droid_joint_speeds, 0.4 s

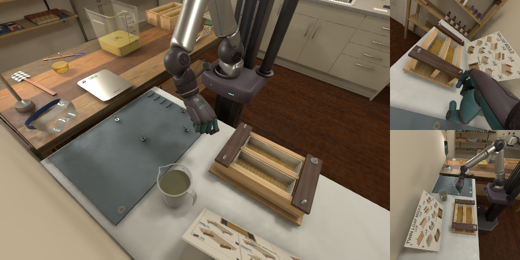R joints 32 26 43 106 26 47 -90, 471 136 135, 0 1 -100, 18 98 1, 20, tips 16 22 106, 17 71 107, 6 44 74, -10 40 66, -21 39 59. Torso joints 663. Base. Camera 848 344 625, -55 -35 -76, -59 81 5

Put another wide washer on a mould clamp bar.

[0.09, 0.35, -0.13, 0.13, 0.05, -0.53, -0.13, 0.78, 0.000, 0.000, 0.000, 0.000, 0.000, 0.000, 0.000, 0.000, 0.000, 0.000, 0.000, 0.000, 0.000, 0.000, 0.000, 0.000, 0.000, 0.000, 0.000]
